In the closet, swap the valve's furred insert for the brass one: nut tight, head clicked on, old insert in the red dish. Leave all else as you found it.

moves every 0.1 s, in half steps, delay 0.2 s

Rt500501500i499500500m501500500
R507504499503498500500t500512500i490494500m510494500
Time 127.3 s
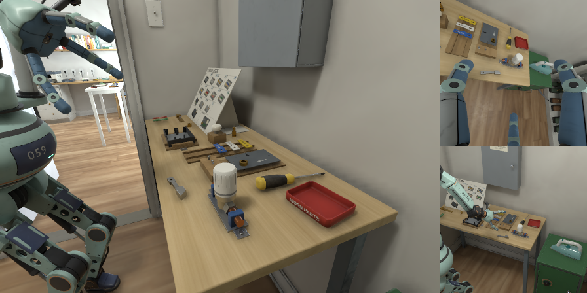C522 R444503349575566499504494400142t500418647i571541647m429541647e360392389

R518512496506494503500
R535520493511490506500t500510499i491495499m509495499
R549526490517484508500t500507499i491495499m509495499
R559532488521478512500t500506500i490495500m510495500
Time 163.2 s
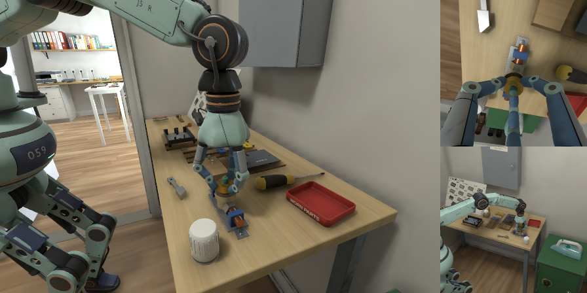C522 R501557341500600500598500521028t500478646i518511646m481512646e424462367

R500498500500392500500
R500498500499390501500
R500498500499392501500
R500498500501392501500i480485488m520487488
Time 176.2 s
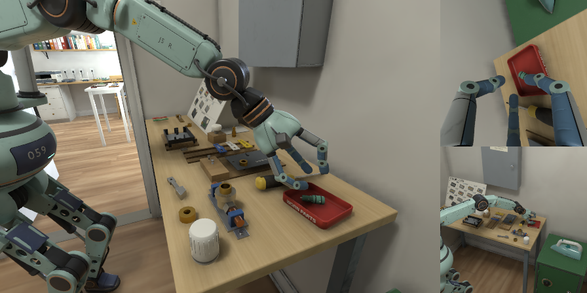C522 R543553345564575484439562549037t500475647i525515647m478513647e427469374

R459478594520512520500
R460484595521514521500i499500500
R461486594521514521500
R463488595521514521500
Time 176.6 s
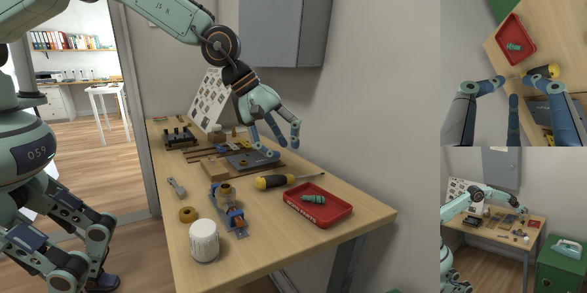C522 R533546364552585491437546562035t500475647i522512646m478513647e425453381

R464490599524514521500
R469496601526514522500
R473498599523514522500
R477504601523514522500
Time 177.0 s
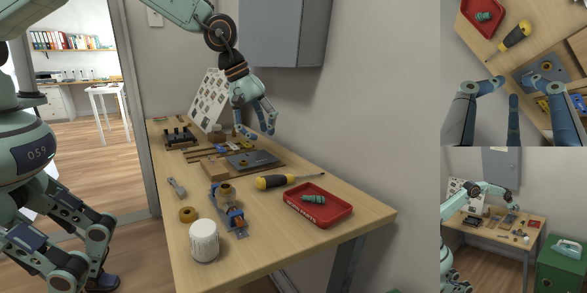C522 R525543385539592501439525575035t500475647i522513646m478513647e423446389

R480508601524514521500
R484512599523512520500
R488516601523512520500
R494520600523512520500
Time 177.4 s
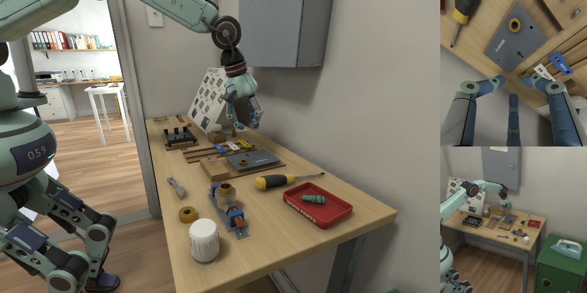C522 R520544407524596514446502584034t500475647i522513646m478513647e424448396

R495524599520512520500
R493526599519512518500
R488528598519512515500
R485528586514508511500
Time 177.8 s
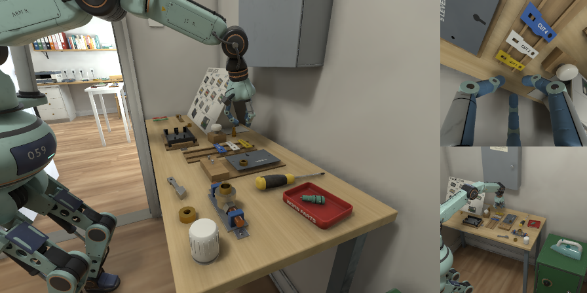C522 R518549430512596527455481587034t500475647i522513646m478513647e427459403

R481526574510504507500
R482520555506502503500
R486514537
R495508517
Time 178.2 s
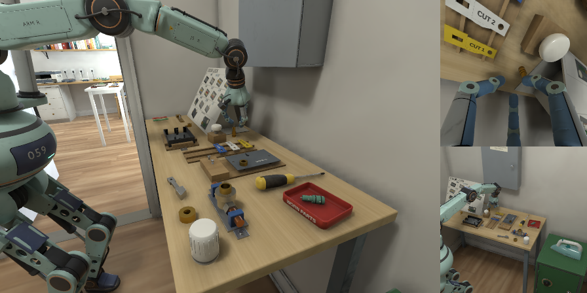C522 R514555448506594535462470587034t500475647i522513646m478513647e429469410

hold
R500500500
hold
R500500500
hold
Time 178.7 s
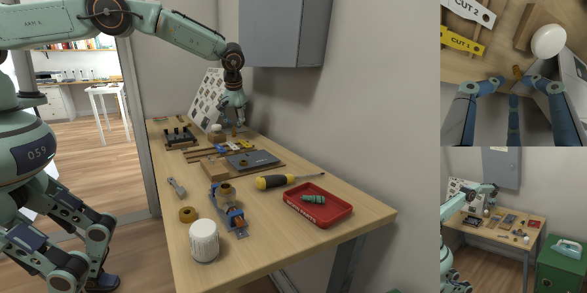C522 R513556451506593535462470587034t500475647i522513646m478513647e428468412

hold
R493510507t500503499i497498499m504498499
R489520514t500510496i489493495m512493495
R493528518t500504499i495497498m505497498
R496532516t500510496i488493494m512493494
R499528513t500496502i505503503m495503503
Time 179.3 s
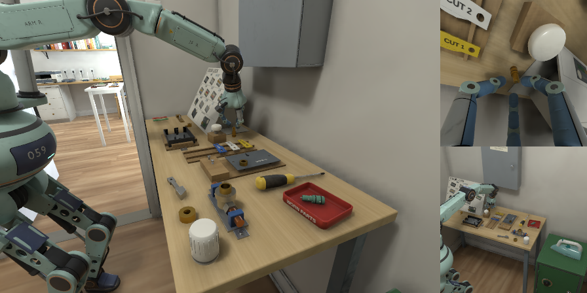C522 R511558453506593535462470587027t500478645i518511645m482510645e428468413

R500520508
Ri509505504m491505504
Ri504502501m496502501
R500500500i501501501
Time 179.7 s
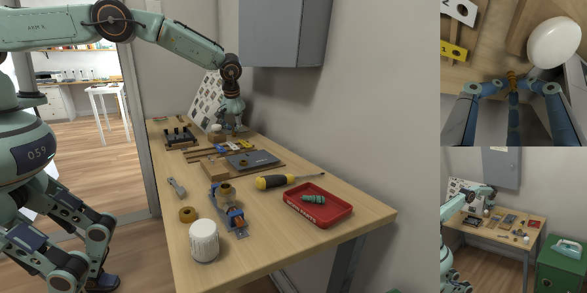C522 R511564456506593535462470587022t500480645i516509645m484509645e428473415

hold
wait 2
Rt500504500i495497499m504498500
R499500499500502500500
Rt500504500i495497499m504498500
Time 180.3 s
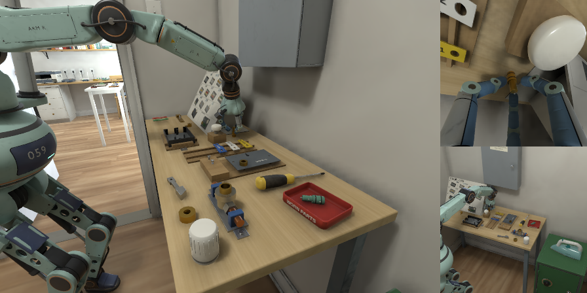C522 R511564456506593535462470587029t500478646i520512647m480511646e428473415

Rt500504500i496498500m504498500
Rt500504500i497498500m504498500
Rt500504500i497498500m504498500
Rt500504500i496498500m504497500
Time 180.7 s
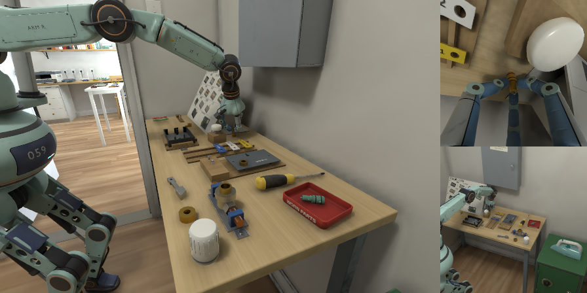C522 R511564456507593535462470588018t500483646i514508646m485509647e428472415

Rt500504500i496498500m504497500
R500500500501502501500t500505500i501500500m500499500
Rt500504498i494496497m506497497
Rt500511493i484491489m516491489
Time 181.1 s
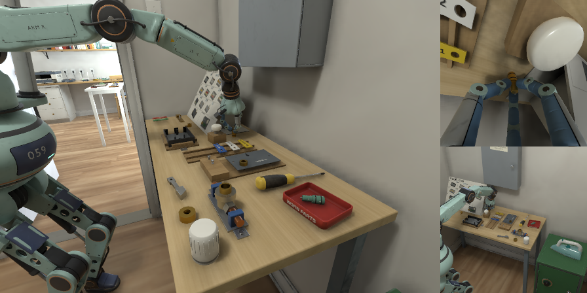C522 R511564456507593535463470588011t500487647i512507647m488507647e428472415

R500498500t500518489i475485482m525486482
R500488494t500519488i475485481m525486481
R500474486t500518489
R503462472499498499500i475486482m524488483
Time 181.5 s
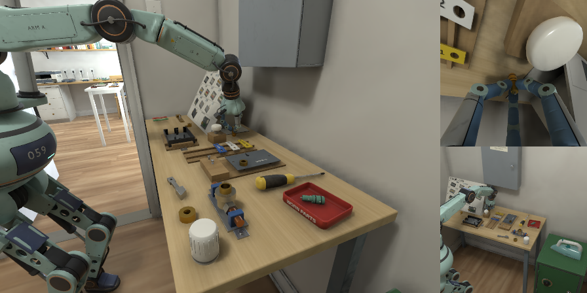C522 R511564456506593536463469588007t500489646i510506646m490505645e428472414

R507456459
R508464460
R507478473
R504488487
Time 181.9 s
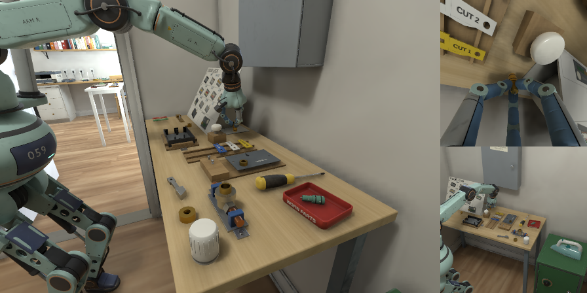C522 R512556449507593535462470588007t500489645i510506646m490505645e428466411

hold
R500500500
hold
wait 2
R503492486
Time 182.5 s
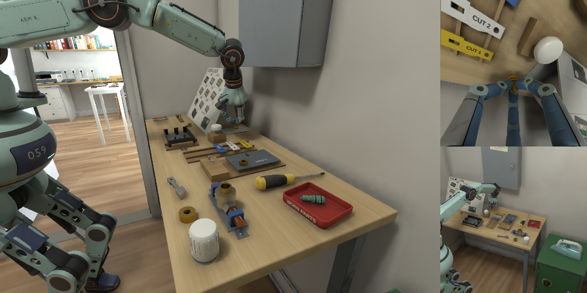C522 R512554446507593535462470588007t500489645i510506646m490505645e428464410

R505484466m524489483
R504476442
R498472422499502499500
R490472407498504490500
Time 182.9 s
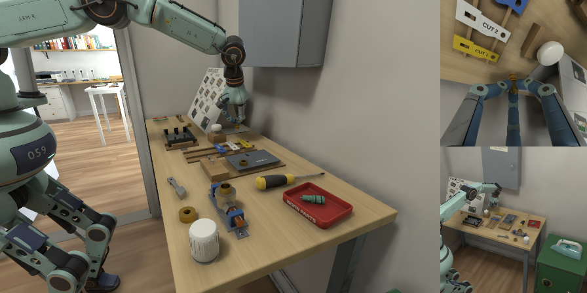C522 R513552441507593535462470588007t500489645i510506646m490505645e428463408

R485474398500506480500
R482476398500506475500
R482478398497506472500
R482480396494506472500
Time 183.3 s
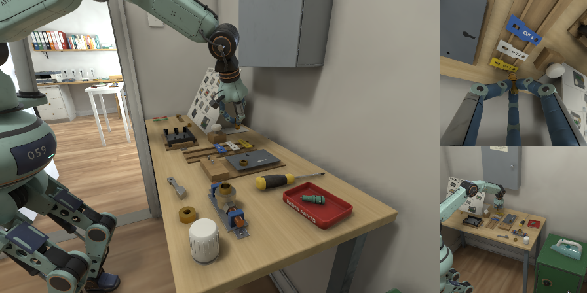C522 R511546421518592535463474589007t500489645i510506646m490505645e424449398

R482482396494506475500
R483486397493508485500i475486481m525490483
R486490397493508496500
R488494395493508513500
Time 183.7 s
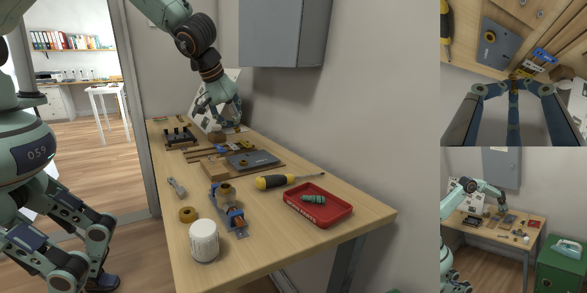C522 R508542397537588530463484592007t500489645i510506646m490505645e417434388

R488498393495508526500
R488502393496508533500
R489504394496506533500
R489508394498506531500
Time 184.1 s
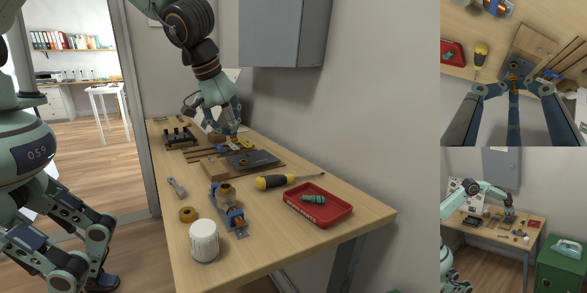C522 R505540374529593524470485594007t500489645i511506646m491506645e415434379

R489510394499506530500
R489514403499506521500
R489518417499504510500
R492522445499504504500
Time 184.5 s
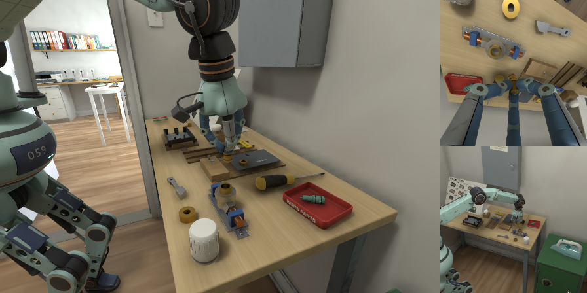C522 R502542351508597523478480595007t500489645i511506646m491506645e420449368

R498526473
R500518492
hold
hold
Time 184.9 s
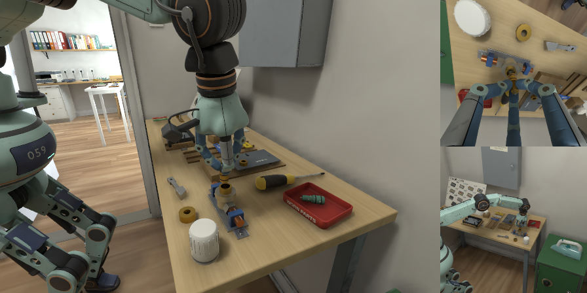C522 R501548341505597522481479596007t500489645i511506646m491506645e421460361

hold
hold
R501502501
R501504501
R501506501
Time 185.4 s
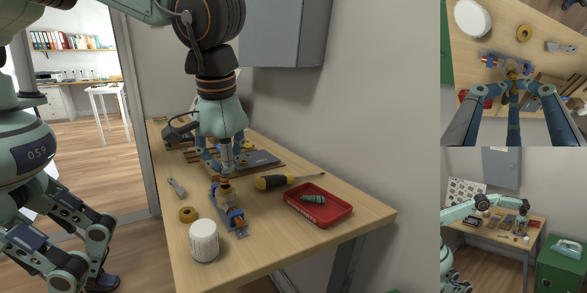C522 R501548341506597522481480596007t500489645i511506646m491506645e421460361

R501508501
R501510501i474486481m525491484
R501510499
R501510499
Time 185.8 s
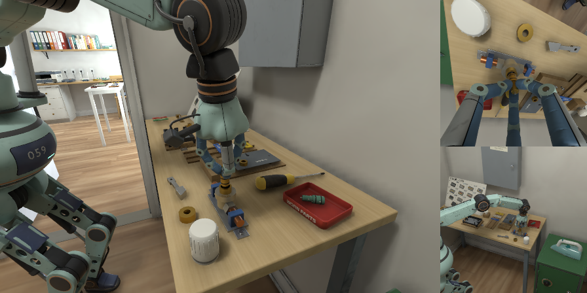C522 R501549341506597522481480596007t500489645i511506646m491506645e421461361

R500510500
R500510500
R500508500
R500508500
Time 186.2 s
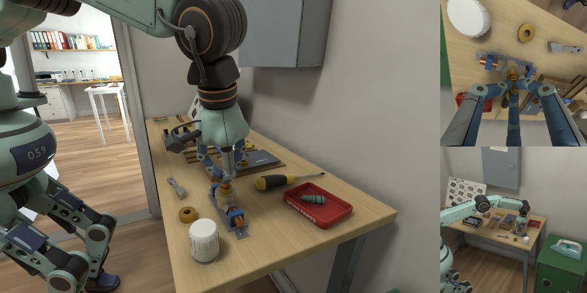C522 R501552341506597522481480596007t500489645i511506646m491506645e422463361

R500510500
R500512500
R500510500
R500510500
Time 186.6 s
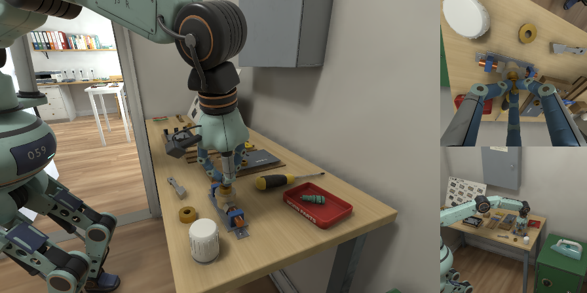C522 R501554341506597522481480596007t500489645i511506646m491506645e422464360

R500510500
R500506500
hold
Rt501516491
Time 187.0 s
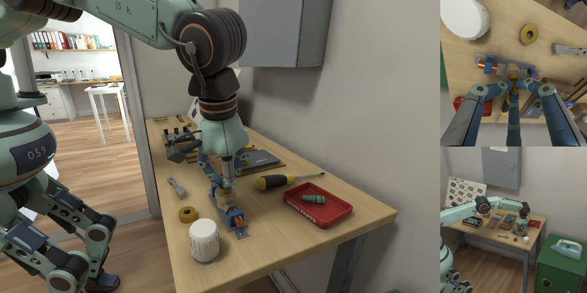C522 R501555341506597522481480596007t500490645i510507646m491507645e422465360

hold
hold
R500500500
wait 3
R500500500
hold
hold
Rt501516491i473486480
Rt501512494i480490487m518493490
R500504500t500503498i494497497m506498497
R500506500t500499500i501500500m499501500
